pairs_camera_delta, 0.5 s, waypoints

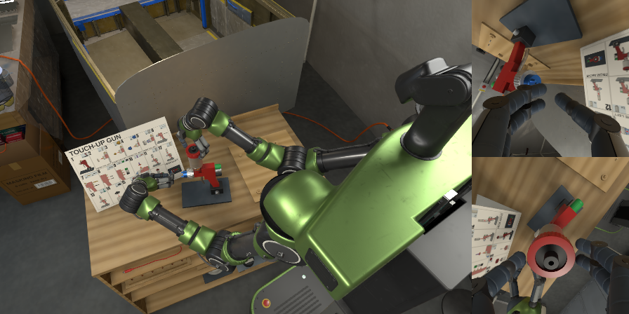R -158 -29 1118, 1 61 79, 84 43 -34, 65, tips 0 -41 145, 12 41 147, -12 41 147. L -272 79 1196, 54 -18 82, -83 -23 50, 11, tips 0 15 146, 12 -13 146, -12 -13 147. Base. Camera 2066, -1 -61 -79

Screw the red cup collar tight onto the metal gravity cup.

R: position x=+1 y=+0 z=-1 grip=-10 thumb thumb_x=+0 thumb_y=+5 thumb_z=+1 index index_x=+0 index_y=-5 index_z=+0 middle middle_x=+0 middle_y=-5 middle_z=+0 | L: position x=+0 y=+0 z=-1 grip=+1 thumb thumb_x=+0 thumb_y=+0 thumb_z=+0 index index_x=+0 index_y=-1 index_z=+0 middle middle_x=+0 middle_y=+0 middle_z=+0 | base forward=+0 left=+0 turn_left=+0.0
